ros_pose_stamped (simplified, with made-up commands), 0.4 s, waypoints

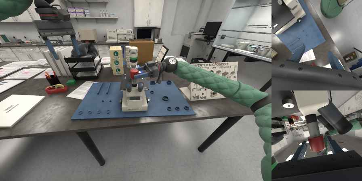R 618 -9 1184, -16 97 -17, -99 -16 0, 68. L 578 294 1302, 0 0 -100, -73 69 0, 76. Base. Head -1 36. Camera 149 -1 1416, 80 -2 -60, -3 -100 0
right_pose: {position: {x: 0.6176, y: -0.0093, z: 1.1840}, orientation: {x: -0.585, y: 0.495, z: 0.489, w: 0.418}}
right_gripper: {position: 0.0684}
left_pose: {position: {x: 0.5785, y: 0.2939, z: 1.3017}, orientation: {x: 0.396, y: -0.918, z: 0.002, w: 0.001}}
left_gripper: {position: 0.0763}
base: {forward: 0.0000, left: 0.0000, turn_left: 0.000}
head: {pan: -0.025, tilt: 0.635}

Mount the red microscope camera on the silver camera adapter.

right_pose: {position: {x: 0.6283, y: -0.1404, z: 1.2177}, orientation: {x: -0.584, y: 0.495, z: 0.489, w: 0.418}}
left_pose: {position: {x: 0.5783, y: 0.2930, z: 1.3019}, orientation: {x: 0.396, y: -0.918, z: 0.002, w: 0.001}}
